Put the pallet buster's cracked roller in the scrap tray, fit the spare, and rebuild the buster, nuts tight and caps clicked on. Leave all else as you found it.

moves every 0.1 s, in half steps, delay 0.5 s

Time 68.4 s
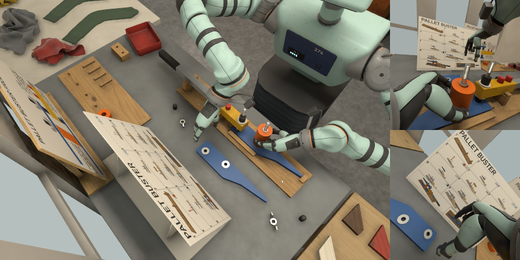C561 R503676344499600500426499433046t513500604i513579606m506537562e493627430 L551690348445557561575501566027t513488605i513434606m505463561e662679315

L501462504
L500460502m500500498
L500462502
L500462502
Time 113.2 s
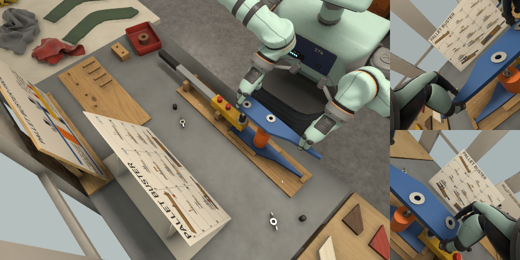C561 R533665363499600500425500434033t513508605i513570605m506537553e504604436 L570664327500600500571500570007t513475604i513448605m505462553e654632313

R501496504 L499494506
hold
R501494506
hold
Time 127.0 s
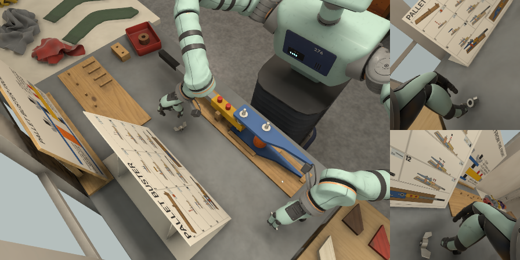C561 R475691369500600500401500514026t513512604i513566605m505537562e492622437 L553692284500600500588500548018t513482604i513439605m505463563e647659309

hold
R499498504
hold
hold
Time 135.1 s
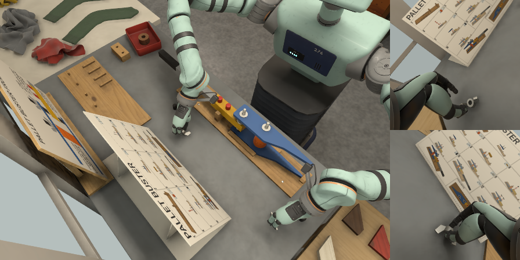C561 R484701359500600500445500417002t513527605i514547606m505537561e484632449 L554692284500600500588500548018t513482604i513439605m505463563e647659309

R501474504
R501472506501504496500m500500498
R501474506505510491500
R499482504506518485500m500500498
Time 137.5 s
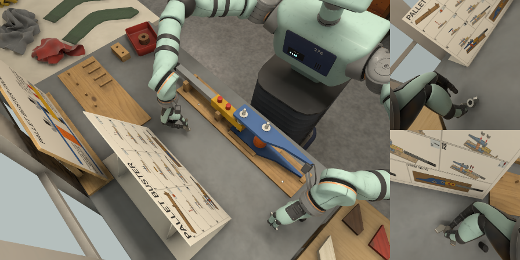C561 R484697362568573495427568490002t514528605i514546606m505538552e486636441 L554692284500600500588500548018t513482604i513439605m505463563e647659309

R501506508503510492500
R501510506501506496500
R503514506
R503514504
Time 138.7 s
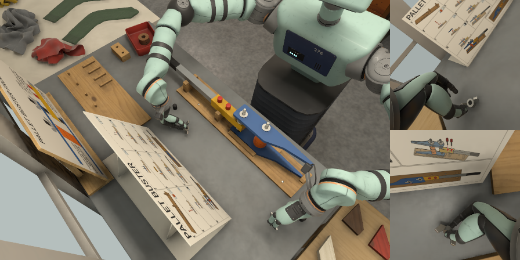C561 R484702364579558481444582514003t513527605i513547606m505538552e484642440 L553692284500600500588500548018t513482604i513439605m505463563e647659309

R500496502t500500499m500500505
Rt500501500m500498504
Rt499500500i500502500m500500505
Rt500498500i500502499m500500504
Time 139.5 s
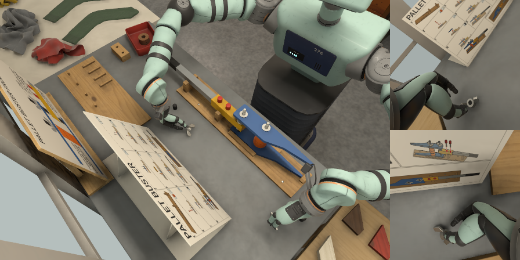C561 R483702364579558481444582514007t513525605i513554606m505536558e484642440 L553692284500600500588500548018t513482604i513439605m505463563e647659309

Rt500498500i500504500
R500494502i500504500
R498492502i500504500
R497490505t500497500i499506500
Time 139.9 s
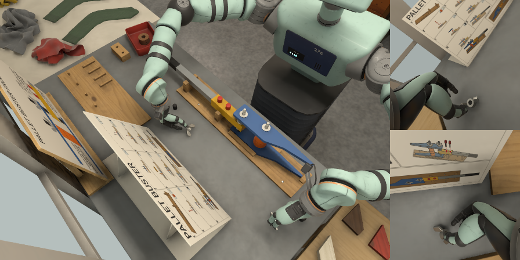C561 R483701364579558481444582514010t513523605i513555605m505536562e484642440 L554692284500600500588500548018t513482604i513439605m505463563e647659309

R497490505t500497500i499504500
R499488504t500496500i500502500
R498484502
R498478502
R498474502
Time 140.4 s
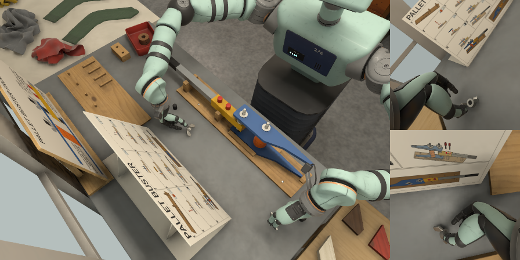C561 R483701364579558481444582514013t513521605i513558605m505536562e485641440 L554692284500600500588500548018t513482604i513439605m505463563e647659309

R499474504
R501476504
hold
R502494502
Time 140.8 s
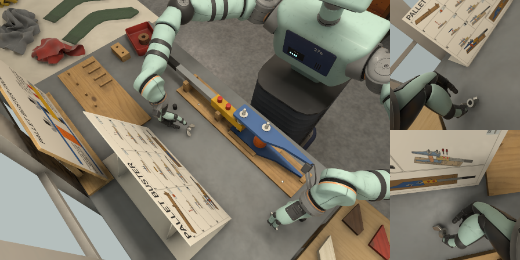C561 R482699364579558481444582514019t513518605i513562605m505536562e485640440 L553692284500600500588500548018t513482604i513439605m505463563e647659309

hold
hold
R505498503501500510500
R508496503505502521500i500499500
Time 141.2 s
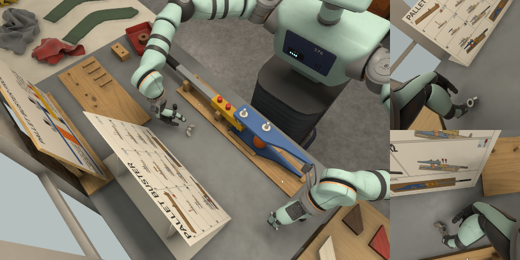C561 R482694364579558481444582514019t513517605i513562605m505536562e485638441 L554692284500600500588500548018t513482604i513439605m505463563e647659309

R512496500508504529500
R516498500511504535500t500501500
R516498500511504537500
R514498500509504535500
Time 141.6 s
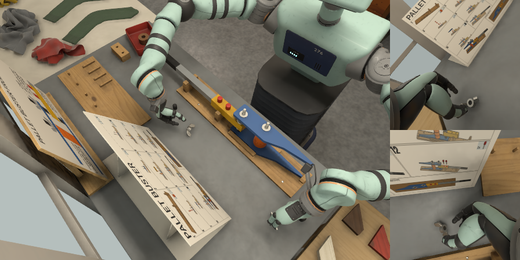C561 R482694364578560482441580514019t513517605i513562605m505536562e485637441 L553692284500600500588500548018t513482604i513439605m505463563e647659309

R516498498509504535500
R516498498511504537500t500501500e523472466
R516498500511504537500i500499500e529474460
R516498500511504535500i499500500e529478462
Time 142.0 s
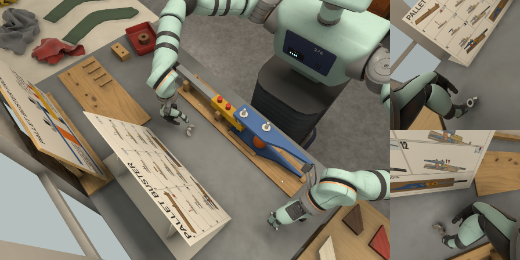C561 R484694364560579485424562522019t513518605i513561605m505536562e487631440 L554692284500600500588500548018t513482604i513439605m505463563e647659309

R514500500511504535500i500499500e531482459
R514500500509504535500
R514502500509504537500i500499500
R512506500511504533500
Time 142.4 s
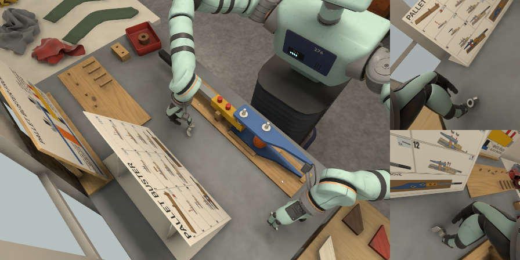C561 R486695364539592489413540527018t513518605i513561605m505536562e491626436 L553692284500600500588500548018t513482604i513439605m505463563e647659309

R510516501507502521500
R506526501
R502526502
R499520504t500503500i500497500 L499496504
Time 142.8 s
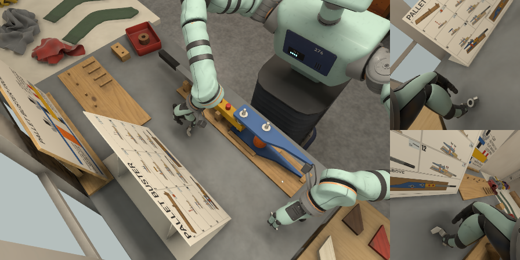C561 R488696363512599496406513532017t513519605i513560605m505536562e497621428 L554692284500600500588500548018t513482604i513439605m505463563e647659309

R501512504t500505500i500495500
Rt500505500i500495500
R500498502t500505500i500495500
Rt500504500i500495500
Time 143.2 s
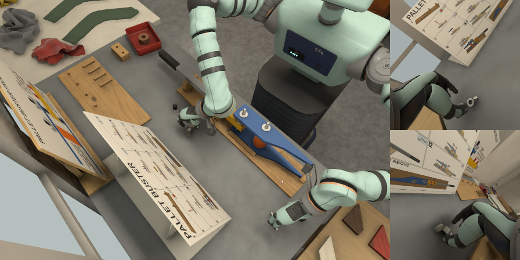C561 R490701363499600500406499534017t513519605i513560605m505536562e502622420 L554692284500600500588500548018t513482604i513439605m505463563e647659309

Rt500505500i501495500
Rt500505500i501495500
Rt500505500i501494500
Rt500505500i500494500
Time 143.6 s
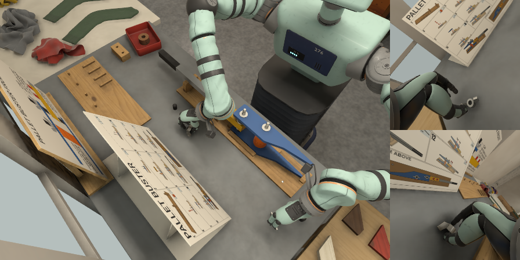C561 R490703363499600500406499534010t513523605i513555605m505536562e502623420 L554692284500600500588500548018t513482604i513439605m505463563e647659309

Rt499505500i500494500
Rt500503499i500497499
Rt501504498i501496498
Rt500501499i500499499
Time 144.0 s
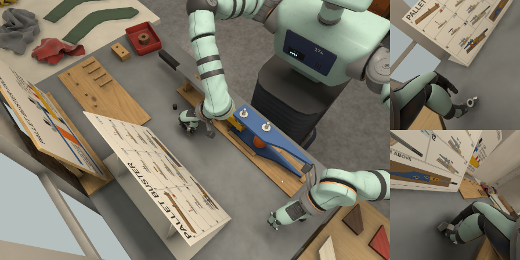C561 R489703363499600500406499534001t513529605i514549606m505536562e502623420 L554692284500600500588500548018t513482604i513439605m505463563e647659309

Rt500499500i500501500
Rt500498501i500502501
Rt500497500i499503500
Rt500497500i499503500
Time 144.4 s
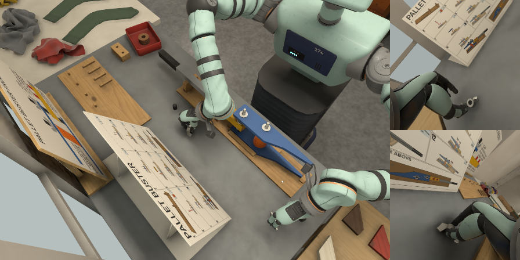C561 R489703363499600500406499534000t513530605i513547606m505536562e502623420 L554692284500600500588500548018t513482604i513439605m505463563e647659309

Rt500495500i499506500
Rt500495500i499507500
Ri500504499
Rt500499499
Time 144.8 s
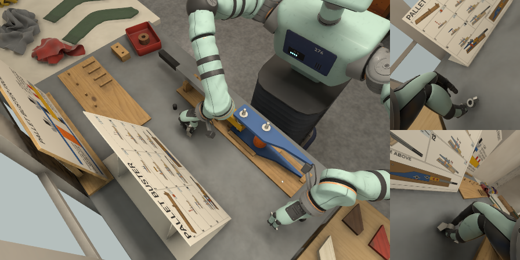C561 R489703363499600500406499534001t513529605i513549606m505536562e502623420 L554692284500600500588500548018t513482604i513439605m505463563e647659309

hold
hold
hold
R501494504
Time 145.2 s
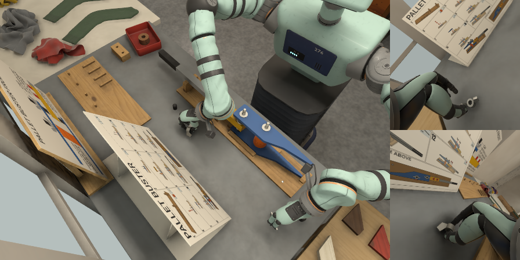C561 R489703363499600500406499534010t512523605i512555606m505537562e502623420 L554692284500600500588500548018t513482604i513439605m505463563e647659309

R501492504
R500488502
R500488502
R501492504
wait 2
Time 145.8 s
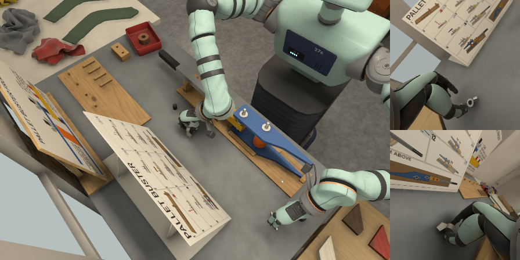C561 R489703363499600500406499534010t513524604i513555605m505537562e502623420 L554692284500600500588500548018t513482604i513439605m505463563e647659309

R498496500500498500500
R498496498500496500500
hold
hold
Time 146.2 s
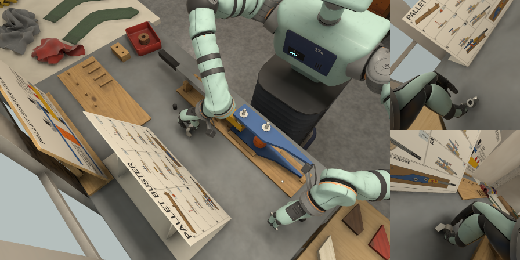C561 R490701363499600500406499534010t513524604i513555605m505537562e502622421 L554692284500600500588500548018t513482604i513439605m505463563e647659309

Rt500502500i500498500
Rt500504500i500496500
Ri500496500
Rt500504500i500496500
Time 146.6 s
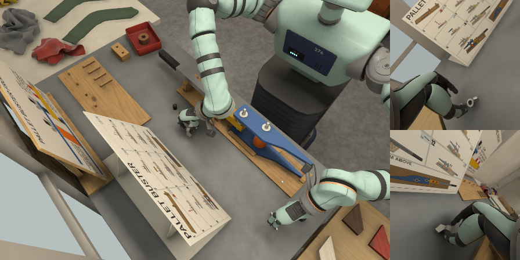C561 R489701362500600500405499532010t513524604i513555605m505537562e502622420 L554692284500600500588500548018t513482604i513439605m505463563e647659309

Rt500503500i500496500
Rt500503500i501496500
Rt500502500i500499500
Rt500503499i500496499
Rt501507498i501492497m500500498
Rt501508497i502491496m500500497
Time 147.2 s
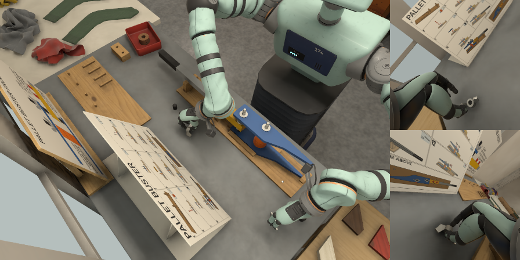C561 R489701362500600500405499532004t513527604i513551605m505536562e502622420 L554692284500600500588500548018t513482604i513439605m505463563e647659309

Rt501509497i502490497
Ri501492497m500500497
R498498502500500498500
R497498505497500490500i501491497m500500497
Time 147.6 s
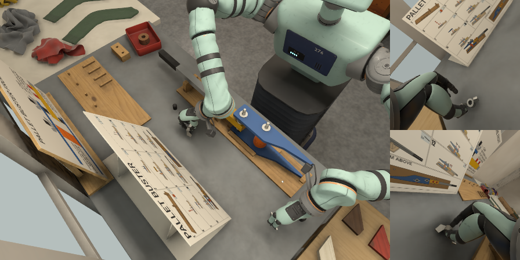C561 R489701362499600500405499532001t513529604i513549606m505536562e502622420 L554692284500600500588500548018t513482604i513439605m505463563e647659309

R495498505494500483500
R493498505490500475500
R491496507490500469500m500500497
R489498508489500467500
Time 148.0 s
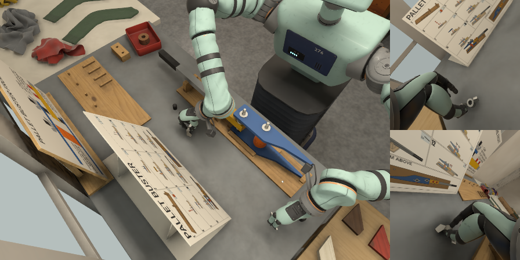C561 R489701362500600500405499532000t513530604i514548605m505537559e502622420 L554692284500600500588500548018t513482604i513439605m505463563e647659309

R489500506489500467500t501505499i501495498
R491500505489500467500t501506498i501495498m500501498
R491500505489500467500
R489500506487500467500
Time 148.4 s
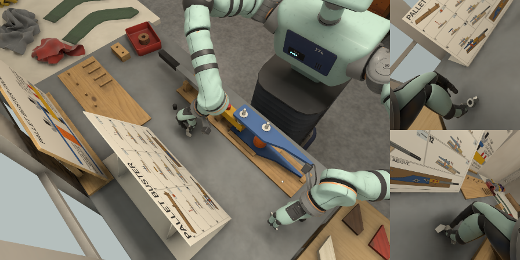C561 R488701363515599495406516532000t513530604i514547605m506537556e496624427 L554692284500600500588500548018t513482604i513439605m505463563e647659309

R491502507487500467500
R491502507489500467500
R491502505489500467500
R493502505490500471500
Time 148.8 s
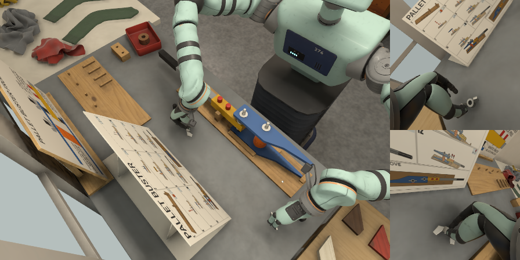C561 R487701363536593488412538530000t513532603i514543604m506537554e491628433 L554692284500600500588500548018t513482604i513439605m505463563e647659309

R497502505491500479500
R498500502494500489500
hold
R502498502
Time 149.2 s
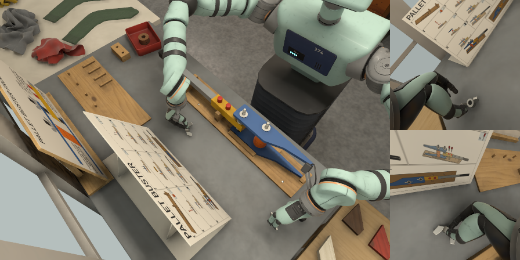C561 R485701364560577480427564525000t513532603i514543603m506538553e486635440 L553692284500600500588500548018t513482604i513439605m505463563e647659309

hold
hold
hold
R502498502
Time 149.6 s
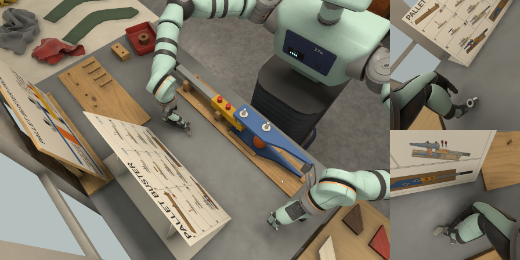C561 R485702364570567476436574521000t513532603i514543603m506538553e485638442 L553692284500600500588500548018t513482604i513439605m505463563e647659309

hold
hold
R500500502499500492500
R498502502498500484500
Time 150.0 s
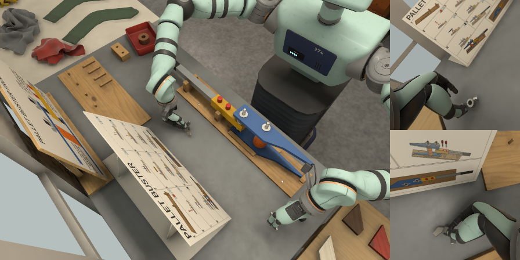C561 R485702364570567476436574521000t513532603i514543603m506538553e485638442 L553692284500600500588500548018t513482604i513439605m505463563e647659309

R497502505
R497502505499500496500
R496502503
R496500503
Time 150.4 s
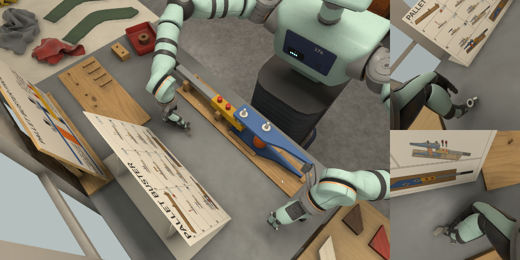C561 R485702364571567476437574521000t513532603i514543603m506538553e484639442 L553692284500600500588500548018t513482604i513439605m505463563e647659309

R496498503t500497502i499504502m500499510
R498498502t500500502i500502502
Rt500501501i500500501
Rt500504500i500497500
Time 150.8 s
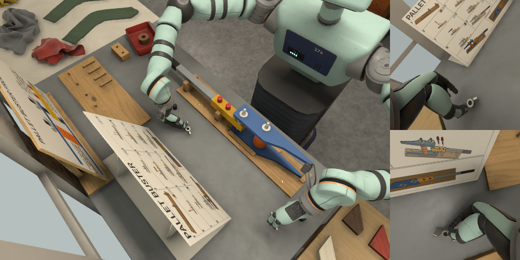C561 R484703364575562476442579521000t513533603i515542603m506538553e484641442 L553692284500600500588500548018t513482604i513439605m505463563e647659309

R500490502499496506500t500502499i500498499
R500480502500490514500t500505498i500495498m500500499
R500472502499486520500t500504499i500497499
R502468502500482526500t500501500i500500499
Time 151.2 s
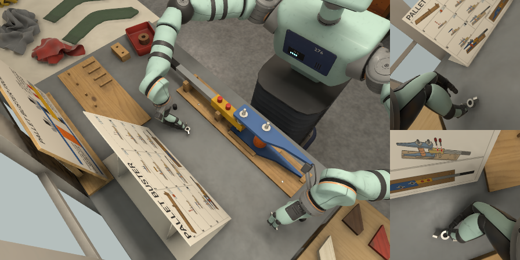C561 R483703364575561476442579521000t513532604i514545605m506536560e484641442 L553692284500600500588500548018t513482604i513439605m505463563e647659309

R504470499500482528500t500496500i499505500m500500501
R508478499498482529500t500498500i499503500
R508486499498480529500t500494500i499506501
R508490499500480528500t500497500i499503500
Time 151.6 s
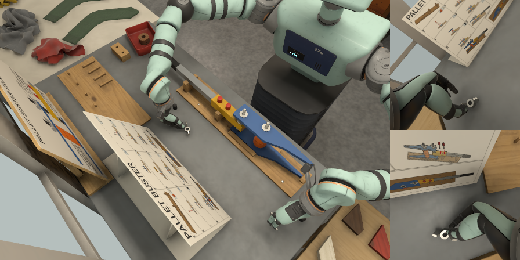C561 R483701364573565478437576518000t513534604i514543605m506537562e485639442 L553692284500600500588500548018t513482604i513439605m505463563e647659309

R512494500500482528500t500494500i499506500
R512494500500482528500t500498500i500501500
R512494498498480529500t500495500i499505500
R512496500498480531500t501498500i500502500
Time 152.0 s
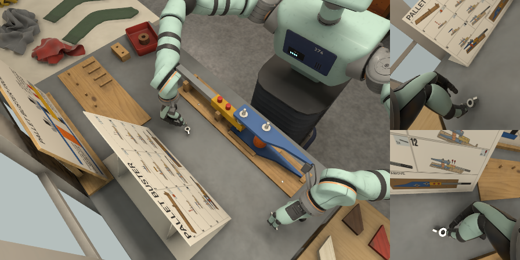C561 R483696364560579487421561508000t512532604i514547605m506537562e486632442 L554692284500600500588500548018t513482604i513439605m505463563e647659309

R514496500500480528500t501495500i500505500
R514496500500482528500t500498500i500502500
R514496500500482528500t500495500i500505500
R514496500500480528500t500498500i500502500
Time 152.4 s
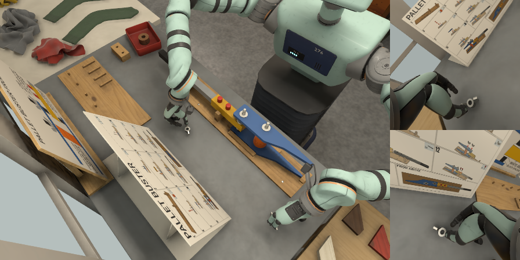C561 R484696364542590494409542495004t512527604i513552605m506537563e488628441 L553692284500600500588500548018t513482604i513439605m505463563e647659309

R510498501500482526500t500495500i500505500
R508498501499486522500t500497500i500503500
R506498501498492512500
hold
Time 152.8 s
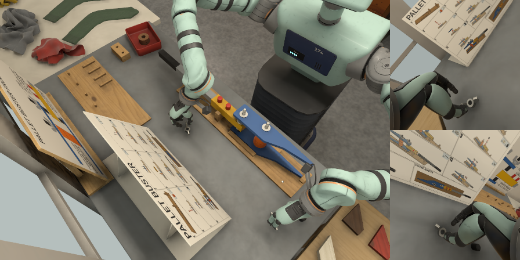C561 R486696363522598499404521481010t513523604i513555605m506537563e490624440 L553692284500600500588500548018t513482604i513439605m505463563e647659309

R501496504500500500500
hold
hold
hold
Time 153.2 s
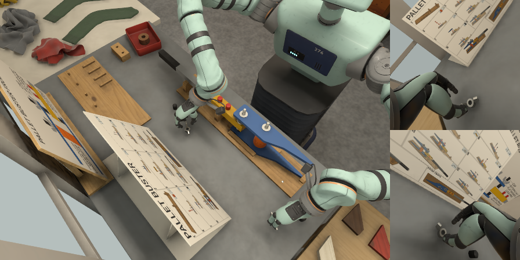C561 R488696363502600500405502468017t513519604i513560605m506537563e492621437 L554692284500600500588500548018t513482604i513439605m505463563e647659309

R500506502
R500516502
R500524502500500502500
R500526502
R500522502
R500516502t500503500i500498500
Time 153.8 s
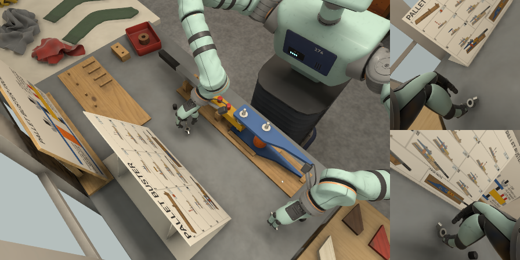C561 R488696363500600500406500467017t513519604i513560605m506537563e492621437 L554692284500600500588500548018t513482604i513439605m505463563e647659309

R501508504t500505500i500496500
R501502504
Rt500504500i500496500
R500498502t500503500i500496500
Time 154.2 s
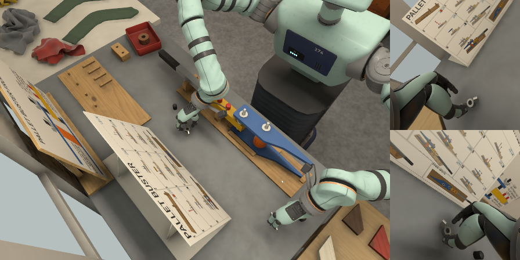C561 R488701363500600500406500467017t513519604i513560605m506537563e492623436 L553692284500600500588500548018t513482604i513439605m505463563e647659309

Rt500503500i500496500
Rt500503500i500496500
Rt500502500i500499500
Rt500503499i500496499m500500499
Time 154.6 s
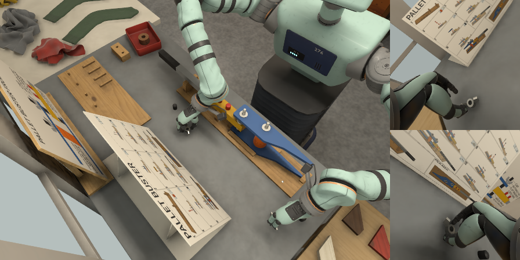C561 R488704363499600500406500467011t513523604i513557605m506537563e492625435 L553692284500600500588500548018t513482604i513439605m505463563e647659309

Rt501507498i501493498m500500497
Rt501508497i502491497
R500496502t500509497i501491497m500500497
R500486502t500508498m500500497 L500504502
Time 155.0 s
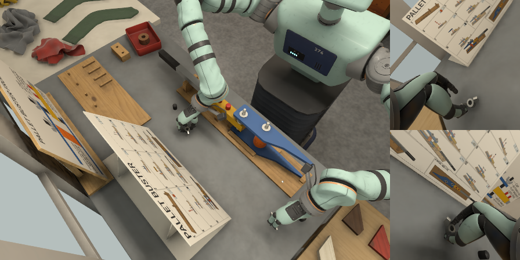C561 R488704363499600500406500467008t513525604i513554605m506537563e492625435 L554692284500600500588500548018t513482604i513439605m505463563e647659309

R502474502 L498510502
R503456504m500500497 L499512504
R501436504 L499512504
R500416502
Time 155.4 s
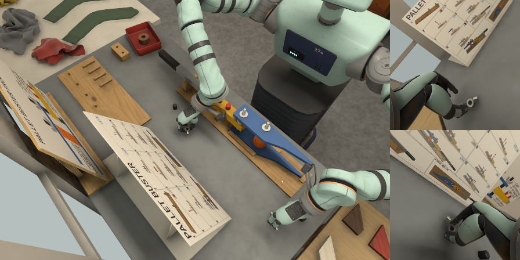C561 R488704363499600500406500467006t513526604i513553605m506537560e492625435 L553692284500600500588500548018t513482604i513439605m505463563e647659309

R502402502m500500498
R508398503
R518400501
R538410501500508500500m500501498
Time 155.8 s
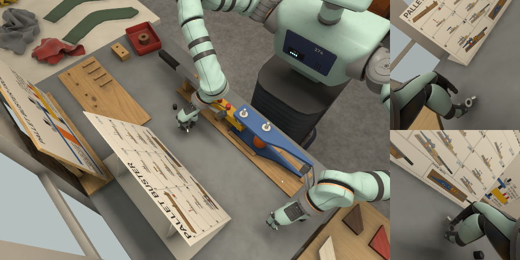C561 R488699363499600500406499467006t513526604i513552605m506537557e492622436 L553695284500600500588500548018t513482604i513439605m505463563e646660309

R559428500500518500500 L502498502
R579448499502526500500 L502498502
R594466497502532500500
R601478498500532500500
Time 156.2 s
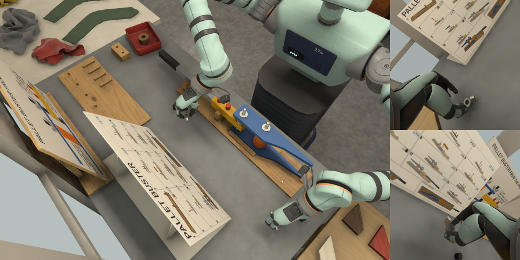C561 R489679363500600500406499467006t513526604i513552605m506537555e496612442 L553696284500600500588500548018t513482604i513439605m505463563e646661309

R601484498500530500500
R599486498500530500500
R591490501500528500500
R569504502500522500500
